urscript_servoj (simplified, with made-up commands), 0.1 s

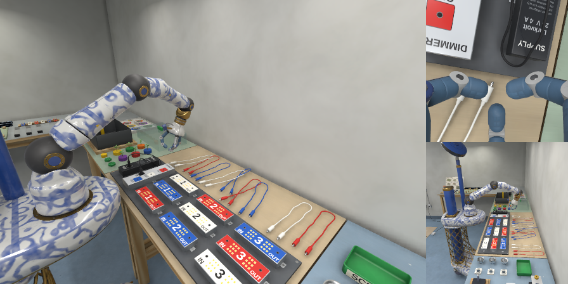R joints -5 54 15 64 1 84 -56, 538 167 96, -41 12 -91, 30 95 0, 21, tips 0 -19 133, 16 9 133, -16 9 133. Torso joints 570. Base. Camera 53 -718 538, 62 69 -37, 75 -66 1
servoj([-0.0940, 0.9483, 0.2653, 1.1208, 0.0212, 1.4616, -0.9828])
rq_move(217)
set_thumb([0.000, -0.019, 0.133])
set_index([0.016, 0.009, 0.133])
set_middle([-0.016, 0.009, 0.133])
set_torso([0.570])
set_base([0.000, 0.000, 0.0000])

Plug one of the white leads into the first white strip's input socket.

servoj([-0.0762, 1.0863, 0.3503, 0.9346, -0.0460, 1.5568, -1.3376])
set_middle([-0.016, 0.010, 0.133])
set_base([0.000, 0.000, 0.0004])
